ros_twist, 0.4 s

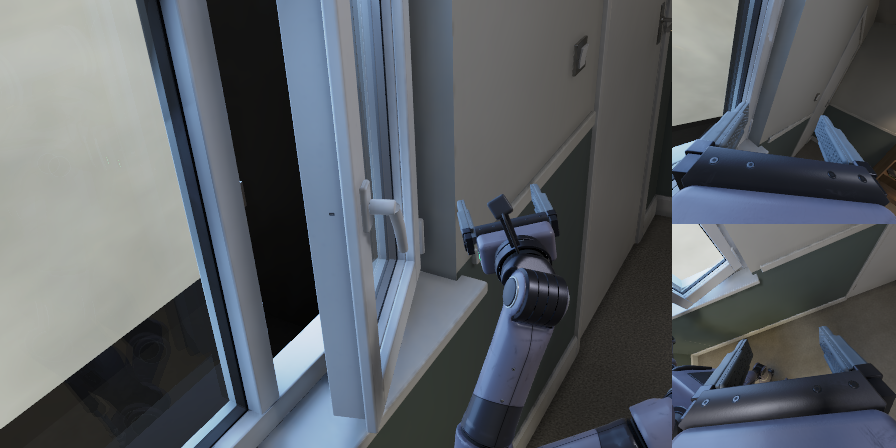R 349 -184 1374, 54 42 -73, 57 -82 -5, 94. L 359 395 1322, 98 -18 5, -18 -97 15, 94. Camera -493 747 1843, 85 -11 -51, -19 -98 -10

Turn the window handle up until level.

right_twist: {linear: {x: 0.000, y: 0.000, z: 0.000}, angular: {x: 0.00, y: 0.00, z: 0.00}}
right_gripper: {position: 0.094}
left_twist: {linear: {x: 0.023, y: 0.056, z: 0.013}, angular: {x: -0.27, y: 0.05, z: 0.69}}
left_gripper: {position: 0.094}
